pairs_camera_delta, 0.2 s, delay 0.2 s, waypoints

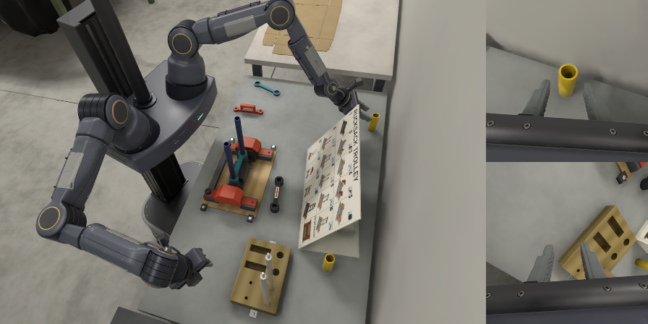R -115 305 964, 33 29 90, 74 -67 -5, 36. L 487 -191 1327, 82 36 44, -4 81 -59, 46. Base. Camera 1095, -10 -59 -80

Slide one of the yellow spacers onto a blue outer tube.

R: position x=+0 y=+0 z=+0 rotation rx=+0.2 ry=+0.1 rz=+0.3 | L: position x=+32 y=+15 z=+16 rotation rx=+0.2 ry=+0.3 rz=+0.2 | base forward=+1 left=+1 turn_left=-0.1
